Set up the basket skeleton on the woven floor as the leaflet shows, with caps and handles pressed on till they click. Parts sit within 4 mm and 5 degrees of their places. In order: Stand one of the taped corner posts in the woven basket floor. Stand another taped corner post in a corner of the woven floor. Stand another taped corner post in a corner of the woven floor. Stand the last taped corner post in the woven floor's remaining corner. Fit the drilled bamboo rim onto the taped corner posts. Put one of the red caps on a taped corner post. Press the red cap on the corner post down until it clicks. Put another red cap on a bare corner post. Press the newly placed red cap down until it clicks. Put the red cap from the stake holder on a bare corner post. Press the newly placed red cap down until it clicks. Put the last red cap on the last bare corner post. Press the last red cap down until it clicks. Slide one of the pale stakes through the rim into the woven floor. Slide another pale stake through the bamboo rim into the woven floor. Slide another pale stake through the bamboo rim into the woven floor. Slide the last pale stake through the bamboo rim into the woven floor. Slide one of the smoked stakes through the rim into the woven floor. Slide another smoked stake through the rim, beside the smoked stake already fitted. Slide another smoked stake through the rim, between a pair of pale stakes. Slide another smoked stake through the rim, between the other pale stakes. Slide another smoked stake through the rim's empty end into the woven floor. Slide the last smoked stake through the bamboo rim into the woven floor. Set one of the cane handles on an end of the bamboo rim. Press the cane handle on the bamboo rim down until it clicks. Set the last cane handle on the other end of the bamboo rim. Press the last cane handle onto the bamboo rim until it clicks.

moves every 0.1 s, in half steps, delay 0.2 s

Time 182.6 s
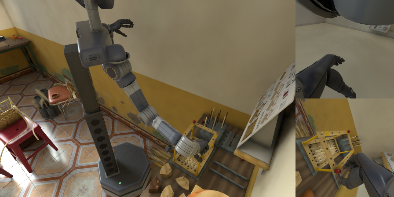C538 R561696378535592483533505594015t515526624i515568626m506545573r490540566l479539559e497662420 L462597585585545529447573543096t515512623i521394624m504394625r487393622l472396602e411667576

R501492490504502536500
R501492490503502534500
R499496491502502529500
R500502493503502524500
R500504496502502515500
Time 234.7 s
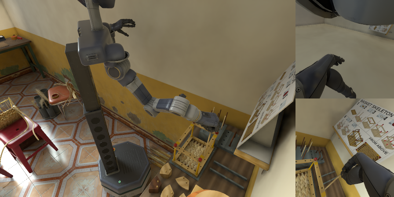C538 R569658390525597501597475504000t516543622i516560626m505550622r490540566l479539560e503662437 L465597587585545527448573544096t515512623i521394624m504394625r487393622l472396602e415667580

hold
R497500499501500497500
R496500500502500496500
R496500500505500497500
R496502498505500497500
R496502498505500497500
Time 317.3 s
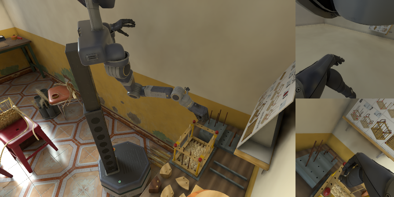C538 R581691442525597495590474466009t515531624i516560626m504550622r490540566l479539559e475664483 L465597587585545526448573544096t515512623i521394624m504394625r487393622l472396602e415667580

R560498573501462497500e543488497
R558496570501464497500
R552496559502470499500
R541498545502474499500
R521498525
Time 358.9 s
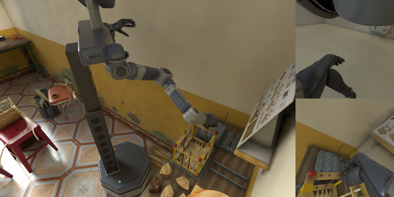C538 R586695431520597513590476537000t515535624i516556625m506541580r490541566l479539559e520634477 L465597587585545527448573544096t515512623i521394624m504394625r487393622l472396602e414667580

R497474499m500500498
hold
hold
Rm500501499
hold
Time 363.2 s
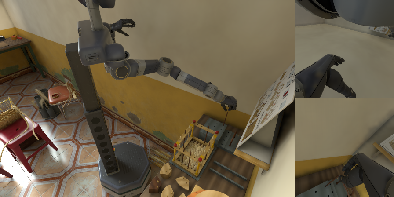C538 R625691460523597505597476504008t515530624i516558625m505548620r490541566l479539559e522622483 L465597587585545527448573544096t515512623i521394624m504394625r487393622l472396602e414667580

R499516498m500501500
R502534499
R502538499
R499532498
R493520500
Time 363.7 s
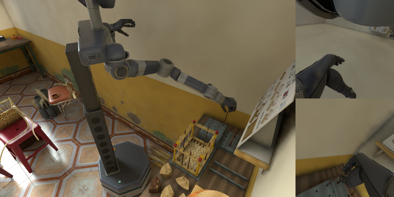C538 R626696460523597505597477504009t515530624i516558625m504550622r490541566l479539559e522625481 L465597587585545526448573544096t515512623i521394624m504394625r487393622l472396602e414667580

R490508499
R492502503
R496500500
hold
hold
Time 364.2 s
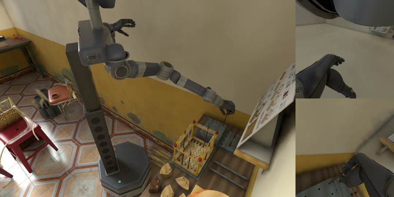C538 R624700460523597505597476504009t515530624i516558625m504550622r490541566l479539559e521627481 L465597587585545527448573544096t515512623i521394624m504394625r487393622l472396602e414667580

Rt499501501
Rt500507498
Rt500508498
Rt501508498
Rt501506498
Rt501505499
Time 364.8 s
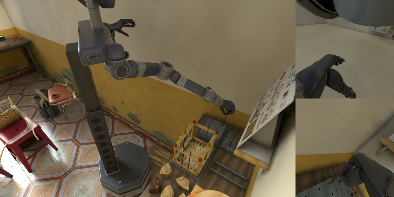C538 R625700460523597505597476504002t515537623i516558625m504550622r490541566l479539559e521627481 L465597587585545526448573544096t515512623i521394624m504394625r487393622l472396602e414667580

Rt501505498
Rt501504499i500499500
hold
Rt500502500
Rt500501500
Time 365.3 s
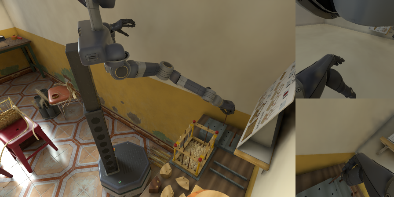C538 R625700460523597505597476504000t516542622i516559626m504550622r490541566l479539559e521627481 L465597587585545527448573544096t515512623i521394624m504394625r487393622l472396602e414667580

hold
R497494499
R497474499e503482508
R497450499e504470517
R496438498e501464521
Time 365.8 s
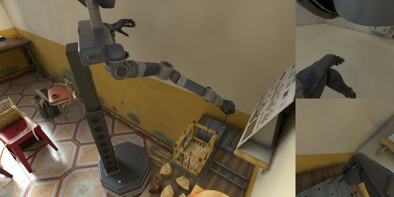C538 R625696460524597506597476504000t516541622i516559626m504550622r490541566l479539559e521626482 L465597587585545527448573544096t515512623i521394624m504394625r487393622l472396602e414666580

R496436498
R499428498
R499420498
R498410497e501450516
R495402496e501444513
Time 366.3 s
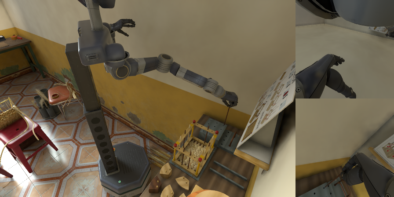C538 R624678460524597505597476504000t516541622i516559626m504550622r490541566l479539559e521616488 L465597587585545527448573544096t515512623i521394624m504394625r487393622l472396602e414667580

R487402494500504500500e493444519 Le502500499
R473408487500508500500e486452526
R445436476500518500500e471466540
R421464465500526500500e457478551
R408488459501530502500e450490548
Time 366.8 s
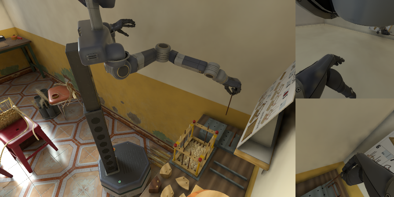C538 R618654457524597504597476496000t516541622i516559626m504550622r490541566l479539559e516602496 L465597587585545527448573544096t515512623i521394624m504394625r487393622l472396602e415666580

R406496456500532500500e449494547
R406502456500534500500e449494542
R407502455499532503500e451492536
R406504453499532503500e452494533
R411506457500532500500e458494524
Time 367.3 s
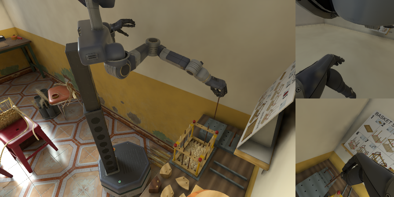C538 R593652446524597497591476468000t516541622i516559626m504550622r490541566l479539559e502599508 L465597587585545527448573544096t515512623i521394624m504394625r487393622l472396602e415666580

R435520468500522500500
R462536481498512501500
R484528489499506503500
R496510493
hold
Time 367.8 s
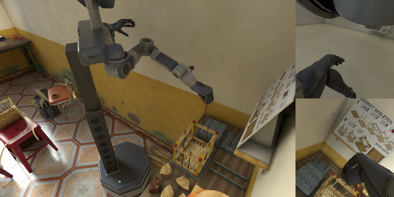C538 R578658439523597493584476452000t516541622i516559626m504550622r490541566l479539559e495602512 L465597587585545526448573544096t515512623i521394624m504394625r487393622l472396602e414667580

hold
hold
hold
hold
hold
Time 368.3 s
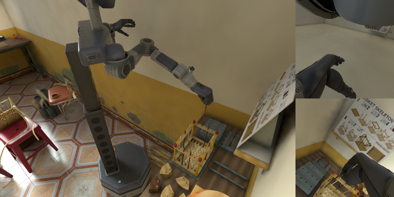C538 R578658439523597493584476452000t516541622i516559626m504550622r490541566l479539559e495602512 L465597587585545526448573544096t515512623i521394624m504394625r487393622l472396602e414667580

hold
hold
R498506497
R497512499
R497514499
R499518498
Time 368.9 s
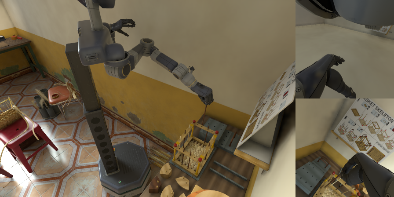C538 R578659439523597493584477452000t516541622i516559626m504550622r490541566l479539559e495603512 L465597587585545526448573544096t515512623i521394624m504394625r487393622l472396602e414667580

R498522497
R498528497
R500552496
R501578494e501560490
R500592493502500499500e499568487
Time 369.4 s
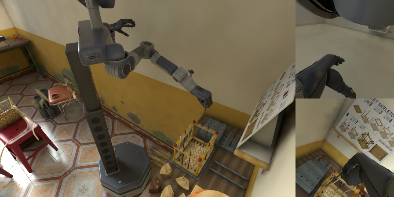C538 R578665440523597493584476452000t516541622i516559626m504550622r490541566l479539559e495611512 L465597587585545526448573544096t515512623i521394624m504394625r487393622l472396602e414667580

R498596494e494574483
R498586494e491566482
R500566496503500501500e492552484
R498536497e496528490
hold
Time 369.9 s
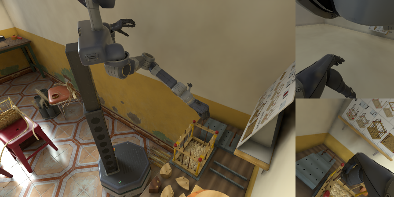C538 R578690439523597494584477452000t516541622i516559626m504550622r490541566l479539559e493628507 L465597587585545526448573544096t515512623i521394624m504394625r487393622l472396602e415666580

R499500498
hold
hold
hold
hold
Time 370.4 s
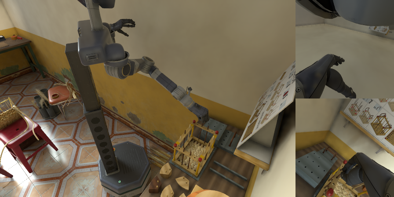C538 R578693439523597494585478452000t516541622i516559626m504550622r490541566l479539559e493630507 L465597587585545526448573544096t515512623i521394624m504394625r487393622l472396602e414667580

R497504499499500498500
R497508499
R497512499
R499516498
R499522498
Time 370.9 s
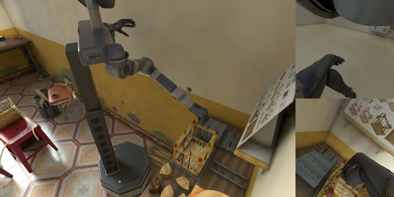C538 R578694439523597494584477452000t516541622i516559626m504550622r490541566l479539559e492631507 L465597587585545526448573544096t515512623i521394624m504394625r487393622l472396602e414667580

R498526497
R498516497
hold
R499500498
hold
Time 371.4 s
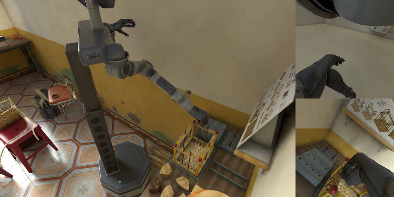C538 R578699439523597494584477452000t516541622i516559626m504550622r490541566l479539559e491635505 L465597587585545526448573544096t515512623i521394624m504394625r487393622l472396602e414667580

hold
hold
hold
Rt500498500i500499500
Rt501498499i500499500
Ri500500499
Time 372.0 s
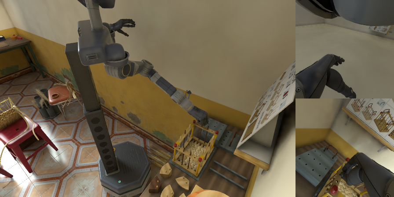C538 R578699439523597494584477452000t516541622i516559626m504550622r490541566l479539559e491635505 L465597587585545526448573544096t515512623i521394624m504394625r487393622l472396602e414667580

Rt500497500i500500499
Rt499497501i500501500
hold
Rt499497501
Rt499497501
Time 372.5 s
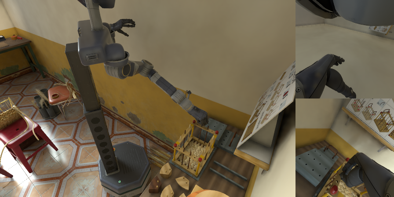C538 R578699439523597494584477452003t516537622i516559625m504551622r490541566l479539559e491635505 L465597587585545526448573544096t515512623i521394624m504394625r487393622l472396602e414667580

Rt499497501
Rt500497501
Rt500497501
hold
R499496498t500498500
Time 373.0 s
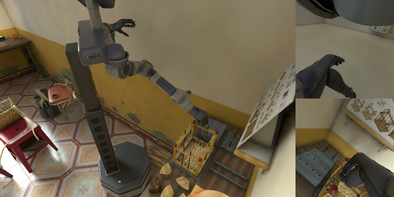C538 R578699439523597494584477452008t515532624i516559626m504551622r490541566l479539559e491635505 L465597587585545526448573544096t515512623i521394624m504394625r487393622l472396602e414667580

R501486494
R502472492
R501462494
R500460496
R498474497
hold
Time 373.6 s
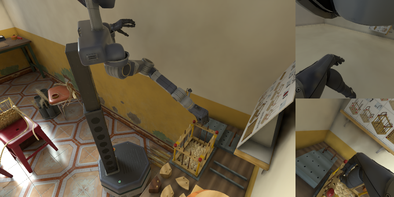C538 R579693438523597494584477452009t515531624i516559626m504551622r490541566l479539559e493630507 L465597587585545527448573544096t515512623i521394624m504394625r487393622l472396602e414667580

R499498498
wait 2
Rt499495502i500507502m500503502
Rt499482503i500521503m500517505
Rt500471502i502530502m500535506
Rt501464498i505534498m500544503
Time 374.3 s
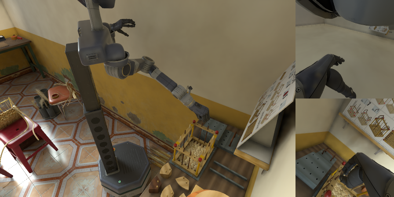C538 R579690438523597494584477452021t514525626i516567628m504555624r490541566l479539559e493629507 L465597587585545526448573544096t515512623i521394624m504394625r487393622l472396602e414667580

Rt501472496i505526496m501539499
Ri506516496m503524497
hold
hold
hold
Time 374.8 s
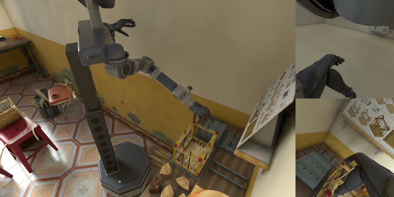C538 R579691438523597494584477452096t515488623i523602625m506606626r490541566l479539559e493629507 L465597587585545526448573544096t515512623i521394624m504394625r487393622l472396602e414667580

hold
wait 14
R483482499497504499500t500511502i500496500m500494500
R465464501496508500500t500517502i500490500m500488500
R453452504494512502500t500516501m500488500e478436533
R447448503493512500500t500511500m500488500e476424534
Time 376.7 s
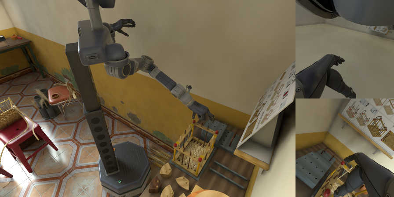C538 R575687438523597491583476450088t515496625i523597627m507601625r490541566l479539559e491626510 L465597587585545527448573544096t515512623i521394624m504394625r487393622l472396602e414667580

R454454503494510502500t500510500i501493499m500488500e477434527
R467466500495508503500t500514500i500489500m500488500e483446518
R482482497t500513500i500489500m500488500e494464509
R493496497500502500500t500510500i500489500m500488500e498486504
Rt500509500i500488500m500488500
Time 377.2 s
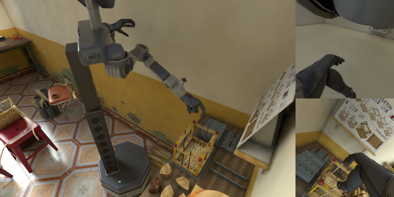C538 R565676439521597484579474444051t515516625i523582626m507582625r490541566l479539559e486610516 L465597587585545527448573544096t515512623i521394624m504394625r487393622l472396602e415666580

Rt500509500i500488500m500488500
Rt500503500m500494500
R498500497t500504500i500494500m500495500
Rt500504499i500497499m500497499
Rt501513497i499494499m499493498r500500498l500500498
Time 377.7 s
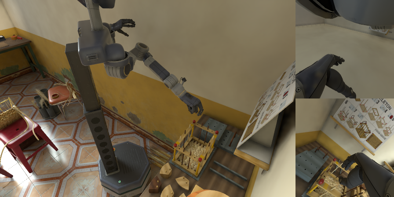C538 R565676439521596484578474444026t515526625i524567626m507567626r490541566l479539559e485610516 L465597587585545526448573544096t515512623i521394624m504394625r487393622l472396602e414667580

Rt500504499i500497499m500498499r500499500l501500500e487526501
Rt500498501i500500501m500501501r500500501l500500501e475558497
Rl500500501e470568493
Re468574487
Re468578480
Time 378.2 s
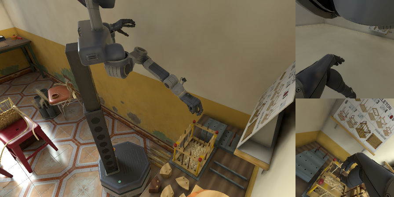C538 R565676439521596484578474444020t515530624i523565626m506565625r490540566l479539560e481620516 L465597587585545526448573544096t515512623i521394624m504394625r487393622l472396602e414666580

Re468582473
Re470582464
Re470582457
Re474580448
Re477578441
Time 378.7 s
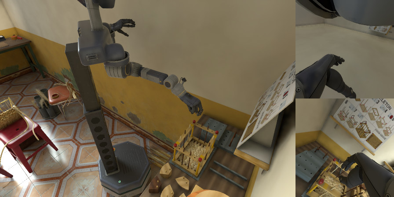C538 R565676439521596484578474444022t515529625i523565626m506565626r490541566l478539560e472643507 L465597587585545526448573544096t515512623i521394624m504394625r487393622l472396602e414667580

R500498496e480572435
Re484566430
Re488560425
Re491554423
Re496546422
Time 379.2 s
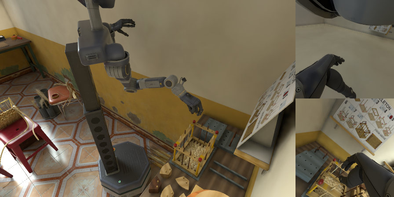C538 R565676439521596484578473444022t515529625i523565626m506565626r490541566l478539560e466662489 L465597587585545526448573544096t515512623i521394624m504394625r487393622l472396602e415667580

Re498538426
Re501530431
Re503524437
Re503518446
Re503512460
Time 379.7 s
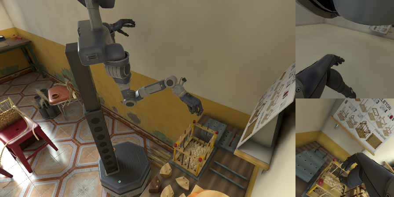C538 R565676439521596484578474444022t515529625i523565626m506565626r490541566l478539560e465672469 L465597587585545526448573544096t515512623i521394624m504394625r487393622l472396602e415667580

R499500498
hold
hold
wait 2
B502497502
B509486509
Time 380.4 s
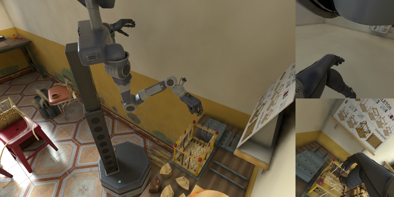C538 R565676439521596484578474444022t515529625i523565626m506565626r490541566l478539560e466674463 L465597587585545526448573544096t515512623i521394624m504394625r487393622l472396602e414667580

B517473518
B524463525
B528458528
B527460527
B522467522
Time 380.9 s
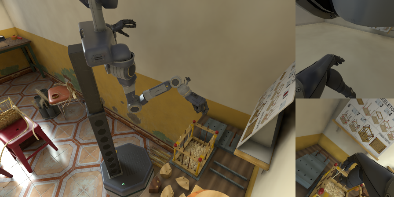C538 R582676437522596486582474450022t515529625i523565626m506565626r490541566l478539560e482674455 L472597578583544533445573541096t515512623i521394624m504394625r487393622l472396602e422666568

B513479514
hold
hold
hold
hold
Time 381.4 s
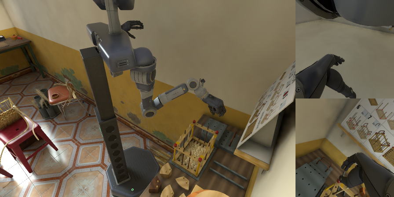C538 R595677437522597487585474453022t515529625i523565626m506565626r490541566l478539560e492674450 L479597573582545536443573538096t515512623i521394624m504394625r487393622l472396602e428667561

hold
hold
hold
hold
hold
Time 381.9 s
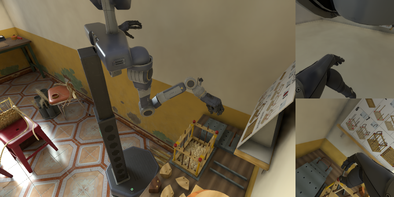C538 R594677438523597487584474453022t515529625i523565626m506565626r490541566l478539560e493674451 L478597573582545536443573538096t515512623i521394624m504394625r487393622l472396602e428667561

hold
hold
hold
hold
hold
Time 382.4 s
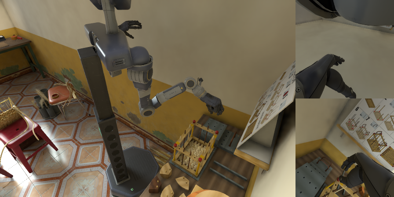C538 R594676438523596487584474453022t515529625i523565626m506565626r490541566l478539560e492674451 L477597574582545536443573538096t515512623i521394624m504394625r487393622l472396602e428667561

hold
hold
hold
hold
R523522495500502500500
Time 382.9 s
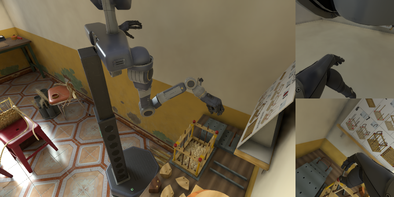C538 R594676438523596487584474453022t515529625i523565626m506565626r490541566l478539560e492674451 L477597574582545536443573538096t515512623i521394624m504394625r487393622l472396602e428667561

R545544493500506500500
R557554492500508500500
R561558492500508500500
R563558491502508499500
R561558492501508497500
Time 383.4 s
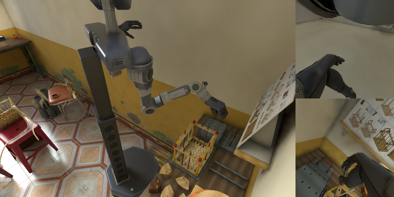C538 R604686437521597486583474450022t515529625i523565626m506565626r490541566l478539560e499671457 L477597574582545536443573538096t515512623i521394624m504394625r487393622l472396602e428667561

R561558492499508498500
R561558492499508498500
R562556494501508497500
R562556494501508497500
R557552492499508498500
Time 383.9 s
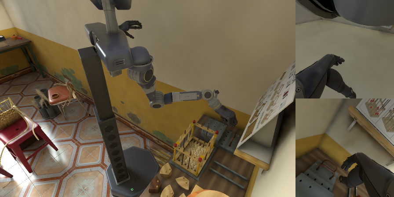C538 R621703435520597484578474443022t515529625i523565626m506565626r490541566l478539560e513666462 L477597574582545536443573538096t515512623i521394624m504394625r487393622l472396602e428667561

R548542493499506498500
R526524496
hold
R499498498502500499500
hold
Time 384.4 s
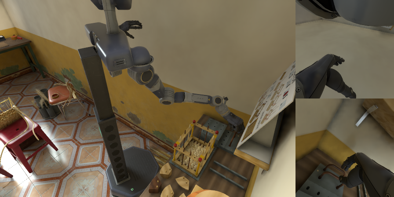C538 R633714434520597483575474439022t515529625i523565626m506565626r490541566l478539560e524661461 L478597573582545536443573538096t515512623i521394624m504394625r487393622l472396602e428667561

hold
hold
hold
hold
hold
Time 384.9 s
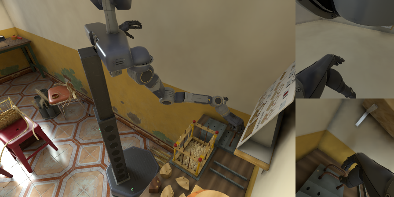C538 R633713434520597484575474439022t515529625i523565626m506565626r490541566l478539560e524661461 L477597574582545536443573538096t515512623i521394624m504394625r487393622l472396602e428667561

R496516498
R496534498
R499538498
R500532500
R499526498
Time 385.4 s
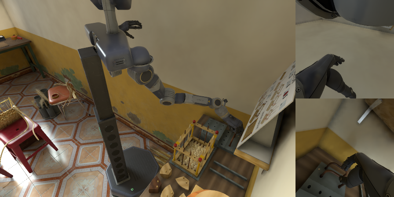C538 R633719434520597484575474439022t515529625i523565626m506565626r490541566l478539560e525661459 L477597574582545536443573538096t515512623i521394624m504394625r487393622l472396602e428667561

R497520499
R497510499
hold
hold
Rt500506500i500494500m500495500
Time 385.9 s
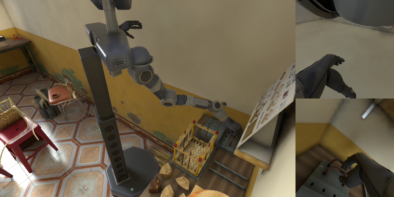C538 R633724434520597484575474439022t515529625i523565626m506565626r490541566l478539560e526661457 L477597574582545536443573538096t515512623i521394624m504394625r487393622l472396602e428667561

R499500498t500507500i500493500m500494500
Rt500507499i500493499
Rt500506499i500493499m500494499
Rt500505500i500494500m500494500
Rt500499500i500499500
Rt500503499i500498499m500499499
